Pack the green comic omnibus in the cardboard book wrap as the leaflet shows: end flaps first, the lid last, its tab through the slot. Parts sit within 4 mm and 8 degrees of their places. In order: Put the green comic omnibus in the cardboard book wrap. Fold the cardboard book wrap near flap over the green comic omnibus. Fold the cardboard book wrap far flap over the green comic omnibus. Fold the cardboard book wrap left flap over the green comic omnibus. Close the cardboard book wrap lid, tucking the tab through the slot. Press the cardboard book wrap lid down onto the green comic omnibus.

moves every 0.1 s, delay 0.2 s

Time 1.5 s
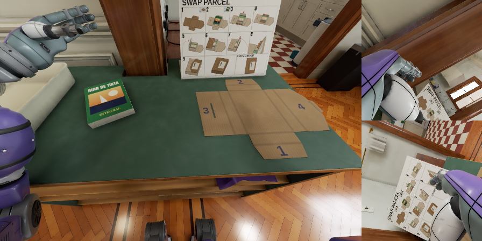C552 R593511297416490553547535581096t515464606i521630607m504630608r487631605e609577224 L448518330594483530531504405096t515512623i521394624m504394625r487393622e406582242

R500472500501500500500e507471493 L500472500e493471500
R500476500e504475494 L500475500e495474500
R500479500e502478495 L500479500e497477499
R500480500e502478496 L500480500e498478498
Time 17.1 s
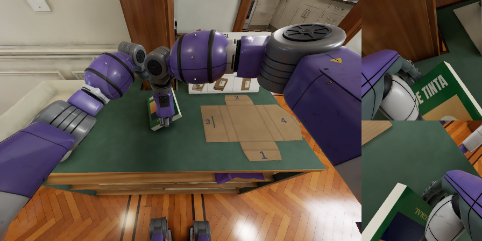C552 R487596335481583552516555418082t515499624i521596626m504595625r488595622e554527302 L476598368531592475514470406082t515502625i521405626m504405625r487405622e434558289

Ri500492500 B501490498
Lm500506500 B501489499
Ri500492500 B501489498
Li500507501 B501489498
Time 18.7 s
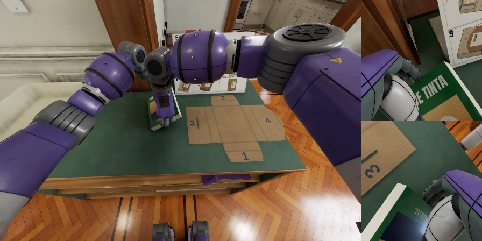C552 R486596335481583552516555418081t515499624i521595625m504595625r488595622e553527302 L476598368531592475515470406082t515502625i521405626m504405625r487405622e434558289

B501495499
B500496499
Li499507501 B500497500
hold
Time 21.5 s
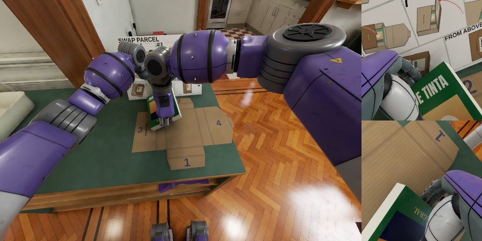C552 R486596335481583552516555418082t515499624i521595625m504595625r488595622e553527302 L476598368531592475514469406082t515502625i521405625m504405625r487405622e433558289

R521502482501507500500i499492501 L531503480500507499500
R527502475501509500500 L539503473499508500500
R527500474501508501500m499494500 L537500472499508500500
R527500473501506501500 L536502470499507500500
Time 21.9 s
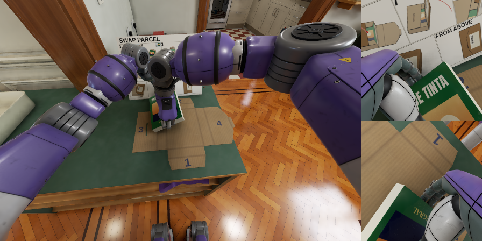C552 R492597330484583553512555417081t515499624i521595625m504595625r488595622e561526301 L483599363530592473508470405082t515502625i521405625m504405625r487405622e435561288

R527503474501505500500 L534504470499505499500i501508501
R527509473 L533511469499503499500
R526514476 L529515471m501507500
R518511485m501495500 L520513480
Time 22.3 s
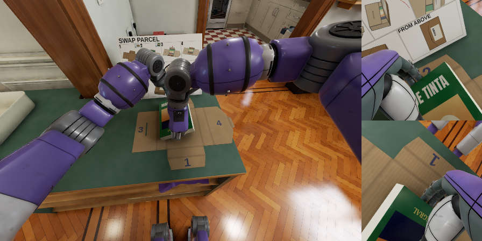C552 R503599318488583554505555417081t515499624i521595625m503595625r488595622e573525299 L497600352527592471501470405082t515502625i521405625m504405625r487405622e437567285

R507504496 L509505491499501500500
Li499508501
hold
hold
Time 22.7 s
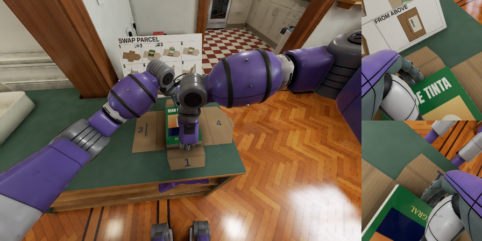C552 R509602312489583554504555417081t515499624i521595625m504595625r488595622e578527297 L503604346527592471501470405082t515502625i522405625m504405625r487405622e438570284

R502499502 L503499498m500507500
R504499503 L504500498
R503502503m500495500 L504504498
R501505502i500493501 L502507498i500501500
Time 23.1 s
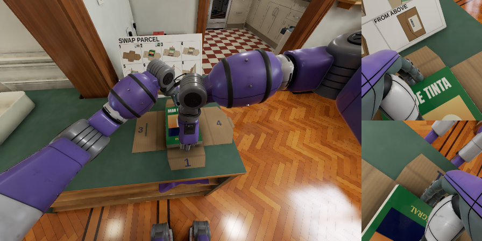C552 R509603312489583554504555416081t515499624i521595625m504595625r488595622e579527297 L503604346527592471500469405081t515502625i521406626m504405625r487405622e439570284

R501505499m500496500 L501508501i500497500
R501503496i500495501m500498501 L501506505i500496500m500505501
R502501493i500497501e500495500 L500505508i500494499
R502498491500500500500i500499500m500502500e501494499 L500502509499500500500i500490499m499501501e503494505
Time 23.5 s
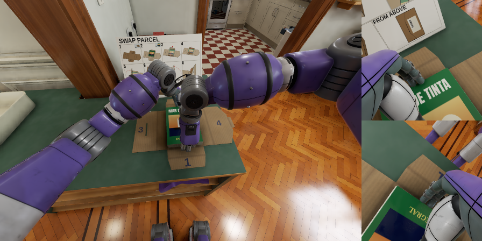C552 R510604311489583554504555417078t515499624i521591626m504591625r488595622e579528297 L504605347527592472500470404076t515502625i521413626m504408625r487404622e440570284

R501484491499499500500i500504499m500504499 L499488509501500500500m499498500
R500473492498499500500i500506499 L499473508503500500500i500498500m500495500
R500478495498499500500 L499478505
Rm500501500 Li500501500m500497500
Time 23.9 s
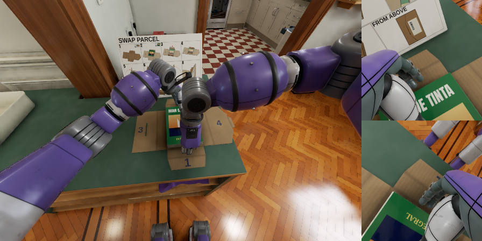C552 R510602308489583554505555417078t515499624i521589626m504593625r488595622e580525296 L504604350527592471500470405080t515502625i521404626m504410626r487404622e440568285

R500500500
hold
hold
hold
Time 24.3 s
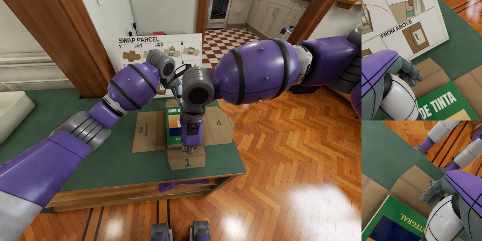C552 R510596307488584553505553416081t515499624i521594626m504595625r488595622e580522296 L504598351527592473500472404082t515502625i521405626m504405626r487404622e440565287

R500506497495497498500t500507500i500496499m500494500r500495500 L502506519507499502500t500496500i500504500m500505500r500505500
R501513493490495495500t500512500i500491499m500488500r500490500 L503512538513499505500t500490500i500510500m500511500r500511500
R504516482487495494500t500506500i500490499r500489500 L503514544511500507500t500490500i500511500m500511500r500511500
R508515470487496494500t500506500i500494500m500495500r500496500 L503513540505500508500t500491500i500504500m500505500r500505500
R512516460489498494500t500505500i500497500r500497500 L502513529500501508500t500498500i500503500m500502500r500503500
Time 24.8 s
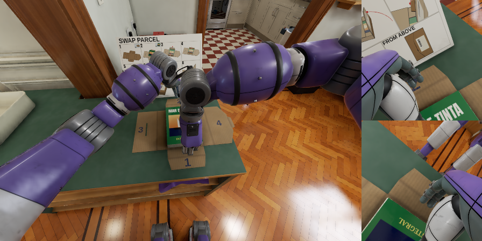C552 R510599305489588546510547413071t515504624i521590625m504590625r488591622e579524297 L504601359524595481502480402073t515498625i521409626m504410626r488409622e444565288

R514516459491500494500t500515500i500493501m500498500 L500513518497502506500t500498500i500502500
R510511472494501496500t500501500i500498500m500499500 L499509509497502503500t500495499i500505499m500503499
Ri500501500 Lt500500499i500501500m500501500
Lt500496500i500503500m500502500
